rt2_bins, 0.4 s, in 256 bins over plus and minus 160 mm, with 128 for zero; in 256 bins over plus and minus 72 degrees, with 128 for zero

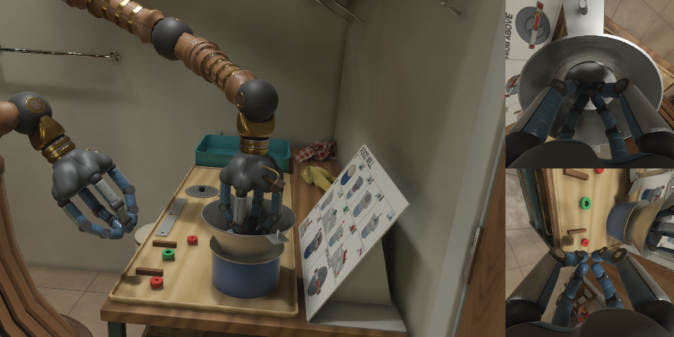R 545 -167 935, 61 10 -78, 68 -56 46, 16, tips 0 -17 178, 18 0 179, 0 18 179, -17 1 179. L 792 -81 923, 0 0 -100, -12 -99 0, 14, tips 0 18 178, 18 0 177, 0 -15 177, -16 1 178. Base. Camera 958 -901 1337, -19 93 -31, 97 22 6

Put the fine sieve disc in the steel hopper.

0 128 128 128 128 128 128 235 128 128 128 128 128 128 128 128 128 128 128 128 128 128 115 128 128 128 255 128 128 128 128 128 128 128 128 128 128 128 128 128 128 128
